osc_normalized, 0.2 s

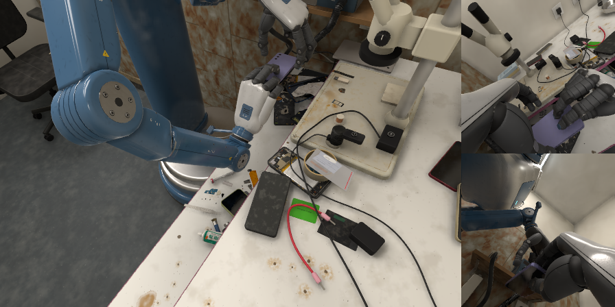R 409 -57 220, 4 100 -5, 2 4 100, 3, tips 21 53 176, 34 76 178, 8 77 178, -15 61 80, -32 59 73. L 417 -4 257, 0 0 -100, -100 0 0, 96, tips 22 -8 177, 34 -125 178, 9 -125 178, -14 -57 94, -31 -55 85. Camera 739 -696 797, -38 46 -80, 83 54 -9

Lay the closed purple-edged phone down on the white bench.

[-0.084, -0.136, -0.077, -0.022, -0.017, -0.203, 1.00, 0.000, 0.000, 0.000, 0.000, 0.000, 0.000, 0.000, 0.000, 0.000, 0.000, 0.000, 0.000, 0.000, 0.000, 0.000, 0.000, 0.000, 0.000, 0.000, 0.000, 0.000, -0.41, 0.000, 0.000, 0.000, 0.000, 0.000, 0.000, 0.000, 0.000, 0.000, 0.000, 0.000, 0.000, 0.000, 0.000, 0.000]
